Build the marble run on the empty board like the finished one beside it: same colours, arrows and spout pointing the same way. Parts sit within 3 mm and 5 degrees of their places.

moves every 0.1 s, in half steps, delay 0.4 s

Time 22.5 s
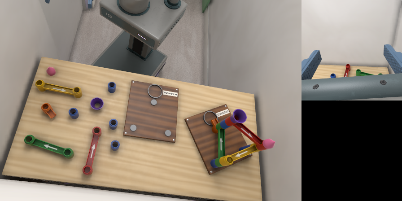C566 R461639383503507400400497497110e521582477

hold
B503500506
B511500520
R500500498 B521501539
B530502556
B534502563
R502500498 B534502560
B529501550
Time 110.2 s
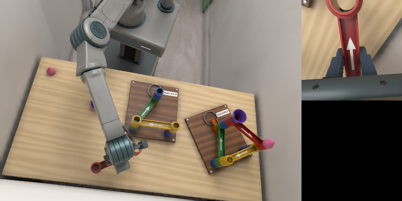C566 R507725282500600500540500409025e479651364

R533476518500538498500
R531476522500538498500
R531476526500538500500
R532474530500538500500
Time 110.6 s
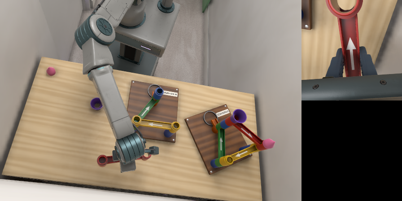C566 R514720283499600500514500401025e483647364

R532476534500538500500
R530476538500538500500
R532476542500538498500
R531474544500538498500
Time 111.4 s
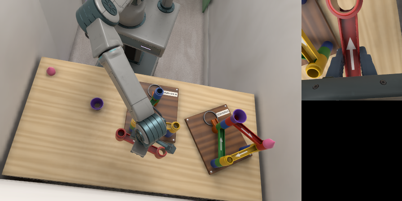C566 R528710295500600500459500409025e485633370

R532476542500538498500
R532478542502538498500
R532478542502538500500
R532486540500538500500
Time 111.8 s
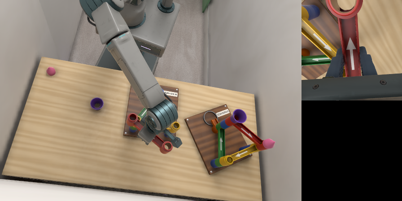C566 R535705304499600500436500423025e488623375

R530498538500534500500
R522514531500526500500
R513526519500516500500
R506522508500508500500
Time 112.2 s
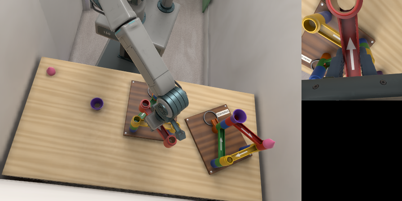C566 R541700313500600500417500444025e491616380

hold
hold
hold
R511502521
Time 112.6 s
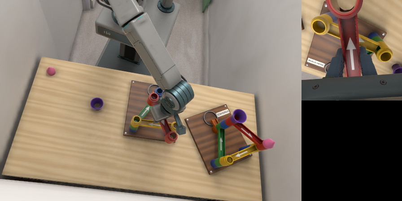C566 R546704318500600500409500458025e494612382

R524504539
R531504552500500498500
R531506552
R527510548
R526512540502500500500
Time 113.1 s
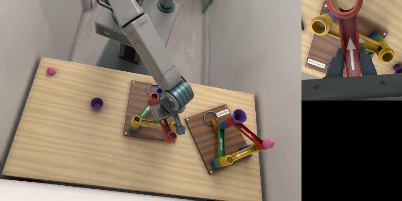C566 R546704319500600500409500459025e494612383

R516518527
R509522515
R504522506
R500518502
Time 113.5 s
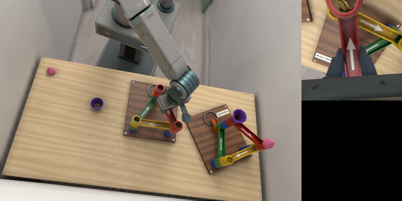C566 R553706330501600500409501459025e496608386

R498516500
R500512500
R500510500
R500508500
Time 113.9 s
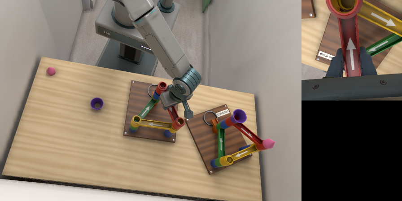C566 R555710334500600501409501459025e498608385

hold
hold
R500504500500500500518
hold
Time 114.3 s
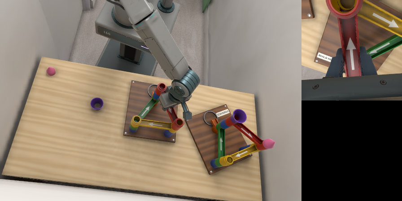C566 R555713334500600501409501459025e498610384

hold
hold
hold
hold
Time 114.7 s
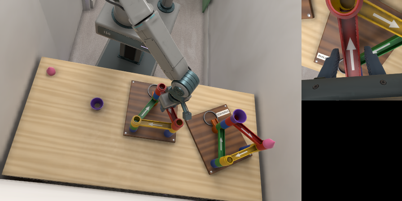C566 R555714334501600501409501459043e498610384

R496474500500500500513
R490448501498502500500
R461438508496508498500
R429448512494514498500
R403474514490518497500
R395500518488520497500
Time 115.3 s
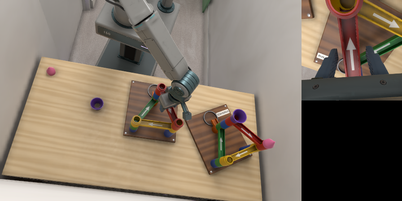C566 R555712333501600501409501459056e498609384

R393520518490520497500
R391526518490520497500
R391530518488520497500
R393528520488520497500
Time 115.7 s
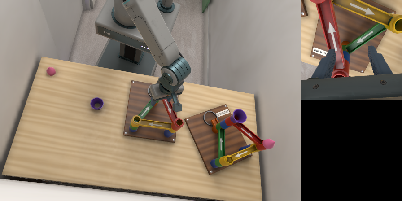C566 R542702335502600496406501467056e491600397

R395528522488520499500
R394528524490520499500
R394528530490520499500
R394528532488522501500
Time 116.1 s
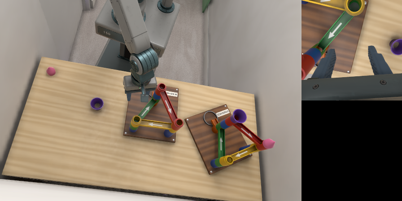C566 R520707339503599487402501481056e484595409

R396528534488522501500
R400526538488520501500
R399526542490520501500
R401526544490520501500
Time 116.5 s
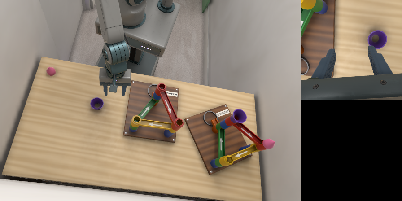C566 R498713345502598479400501495056e479593417

R403526544488520501500
R403526548488520503500
R403526552490520503500
R405526552490520503500
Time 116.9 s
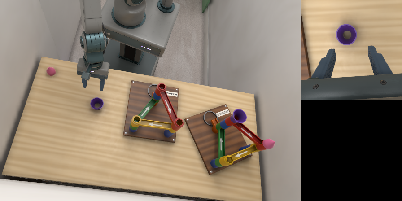C566 R476718353497596471401500511056e476592423

R403526554490520503500
R405524554490518503500e474514492
R407522555490520505500e462518500
R409522553492520506500e458520501
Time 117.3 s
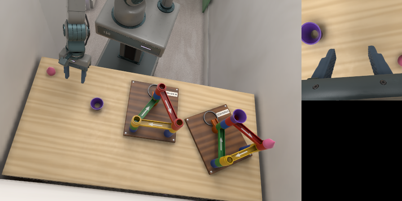C566 R456724363491593464403500525056e474592425

R425518542494516506500e464520502
R446514529494510504500e472516502
R471508516e486510501
R490502505500502500500
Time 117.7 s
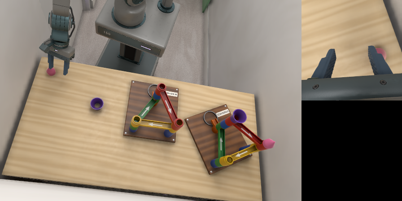C566 R436730374484590459407500538056e469595424

hold
hold
R502522502
R502544502
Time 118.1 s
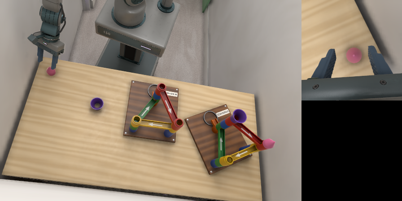C566 R424733381478587457411500545056e463598424

R502564500
R500570500
R500562500
R500546500
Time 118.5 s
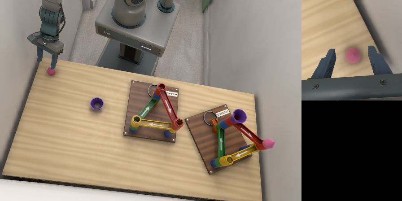C566 R424734382478588457411500546056e462599423

R500524500
hold
R500500500
hold
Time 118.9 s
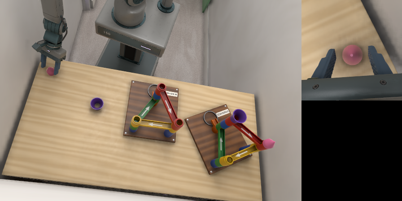C566 R425748382478588457411500546056e455609412

R500500500500500500476
hold
hold
hold
hold
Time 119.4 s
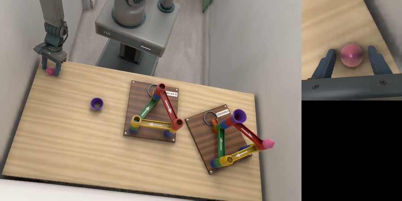C566 R425751382478588457411500546056e454612410

R502500500500500500493
R500500500500500500504
R500500500
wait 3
R510478493500498500490
R525454483500496500500
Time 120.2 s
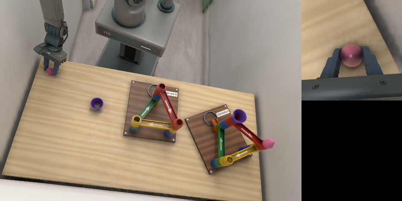C566 R425751382478588457411500546037e454612409

R550442467500490500500
R571444450500486500500e562452510
R584450439500484500500e564458502
R588456437500482500500e564464498
R590462437500482500500e562472496
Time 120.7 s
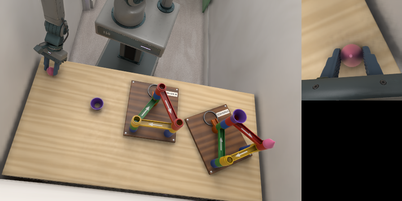C566 R427746380479588457410500544037e457608411

R590464435500482500500e560476500
R590462437500482500500e558478501
R590462439498482498500e562478498
R592462439498482498500e558480499
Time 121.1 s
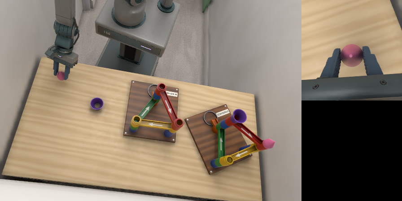C566 R443736368483588455406499534037e471599412

R594464441500480500500e554484505
R593462445500480500500e548486509
R595462448500482500500e539486512
R597460450500482500500e529488512
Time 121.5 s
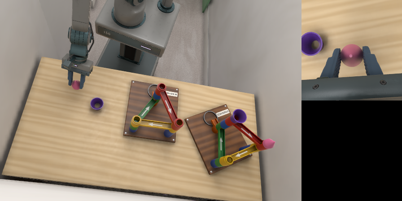C566 R461728355489588453402500522037e484594411

R597462452500480500500e521492511
R597462456500480498500
R599462458500480498500
R601460460500480500500
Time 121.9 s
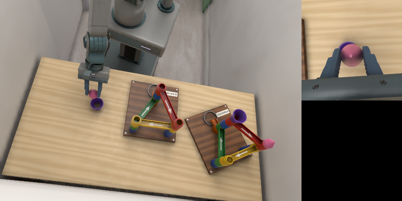C566 R481720343496588452400500509037e494591413

R602460462498480500500
R604460466498482500500
R602462468500482500500
R604462468500480500500
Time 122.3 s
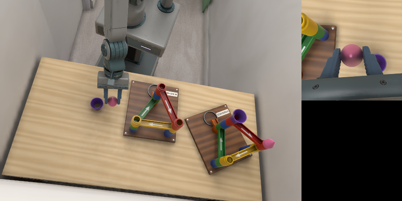C566 R501712333503588452400500495037e497589415

R602462468500480500500
R602460470500480498500
R598462472500482498500
R580470477500484500500
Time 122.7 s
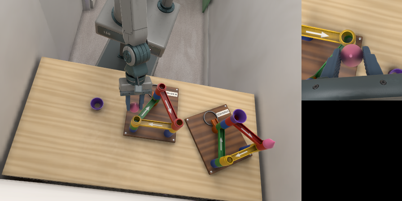C566 R523703326509588453402500481037e501589414

R557478483500488500500
R531488492
hold
R500498500
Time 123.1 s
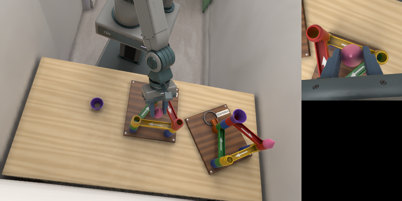C566 R544695319516588455405500468037e502591409

hold
hold
R500500500
R512502497
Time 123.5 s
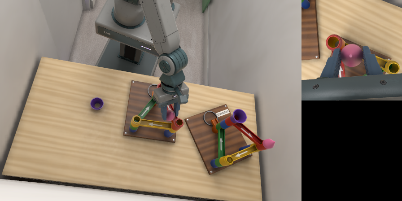C566 R552693317518588456407500463037e503592407

R533504490
R549508487
R553512487
R541516488
R526522494
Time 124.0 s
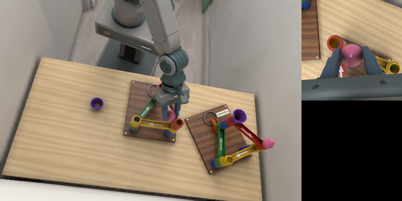C566 R554693317518588456407500463037e503593406

R512524497
R504520500
R500518500
R500516500
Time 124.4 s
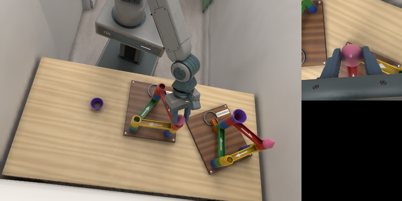C566 R563696314518588456407500463037e509595401

R500514500
R500510500
R500506500
hold
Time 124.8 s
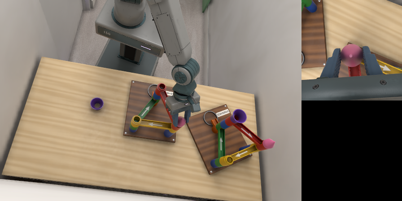C566 R564700314518588456407500463037e511597398

hold
R498502500500500500519
hold
hold
hold
